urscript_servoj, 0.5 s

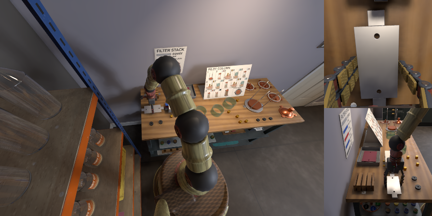R joints -4 39 21 88 0 32 107, 640 46 21, -1 0 -100, -98 21 1, 82. Torso joints 268. Base. Camera 46 169 927, 52 -19 -83, -34 -94 0
servoj([-0.0752, 0.6748, 0.3672, 1.5420, -0.0038, 0.5591, 1.8645])
rq_move(97)
set_torso([0.268])
set_base([0.000, 0.000, 0.0000])

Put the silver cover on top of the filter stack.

servoj([-0.0733, 0.6666, 0.3653, 1.5458, 0.0029, 0.5660, 1.8578])
rq_move(112)
set_base([0.000, 0.000, -0.0001])
